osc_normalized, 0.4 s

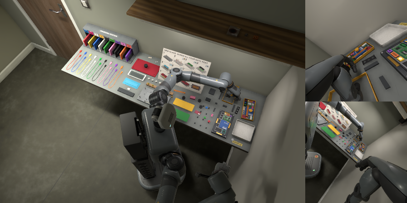R 276 -317 1179, -4 -24 -97, 65 73 -21, 96, tips 17 -13 122, 29 106 123, 6 107 125, -18 107 121. L 664 245 843, -4 -3 -100, -85 53 1, 17, tips 17 -23 107, 26 -69 109, 6 -44 75, -13 -40 66. Base. Camera 14 -427 2304, 2 48 -88, 98 -20 -8

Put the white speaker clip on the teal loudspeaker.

[0.000, 0.000, 0.000, 0.000, 0.000, 0.000, -1.00, 0.000, 0.000, 0.000, 0.000, 0.000, 0.000, 0.000, 0.000, 0.000, 0.000, 0.000, 0.000, 0.130, 0.233, -0.029, 0.039, -0.041, -0.018, 0.65, 0.000, 0.000, 0.000, 0.000, 0.000, 0.000, 0.000, 0.000, 0.000, 0.000, 0.000, 0.000, 0.000, 0.000, 0.000]
